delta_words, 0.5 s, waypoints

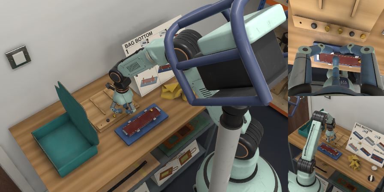R -89 1018 808, 2 100 -1, 92 -1 39, 22, tips 0 -19 132, 17 9 133, -16 9 133. Base. Camera 1095, 0 75 66, 100 0 0

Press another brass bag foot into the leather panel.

R left 38 down 22 near 9 cw 12 close 1t500501500i500500500m500500500 B500500500
